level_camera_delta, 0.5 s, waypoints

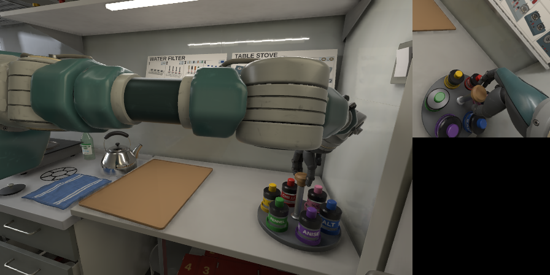R 298 279 563, 0 100 0, 2 0 100, 52, tips 15 13 124, 24 80 125, 6 80 125, -10 41 66, -22 39 60. Base. Camera 1303, 0 27 96, 100 0 0

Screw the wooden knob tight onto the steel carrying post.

R499499501501468500501t500499500i500500500m500500500r500500499l500500500 B500500500
